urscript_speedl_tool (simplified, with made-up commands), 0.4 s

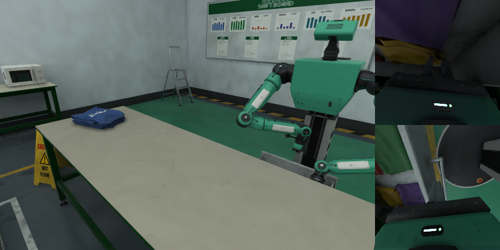R 710 736 1217, -12 99 -12, 68 17 71, 0. L 643 804 896, -44 75 -50, 73 -3 -69, 22. Base. Camera 1459, 0 37 93, 100 0 0

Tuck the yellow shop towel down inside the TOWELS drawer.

right: speedl(in_tool([0.000, 0.001, 0.000, 0.00, 0.00, 0.00]), a=5)
right: rq_move(255)
left: speedl(in_tool([-0.009, 0.010, -0.070, 0.08, 0.16, -0.07]), a=5)
left: rq_move(197)
set_base([0.000, 0.000, 0.000])
